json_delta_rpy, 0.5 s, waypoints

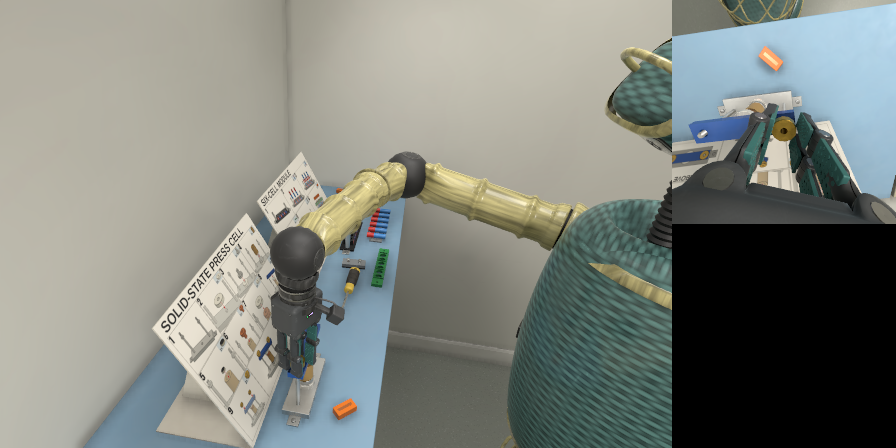R 494 345 142, 1 1 -100, -9 100 1, 27. Base. Camera 79 753 737, 56 -68 -47, -76 -65 3

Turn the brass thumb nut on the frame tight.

{"arm": {"position": {"x": 0.3, "y": 0.0, "z": 0.7}, "rotation": {"roll": -0.1, "pitch": 0.3, "yaw": -58.4}, "grip": 0.18}}
